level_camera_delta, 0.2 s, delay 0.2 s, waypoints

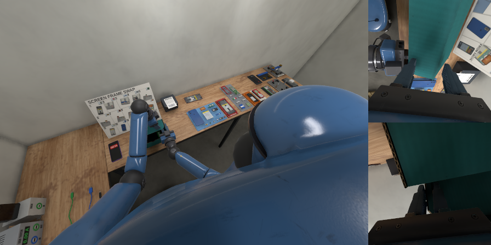R -143 732 449, -38 14 91, -92 -4 -38, 19. L -175 645 420, 12 96 24, -43 -17 89, 58. Base. Camera 835, 0 84 55, 100 0 0

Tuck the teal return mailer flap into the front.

R528490452488497496497 L500500500500500500499 B500500500
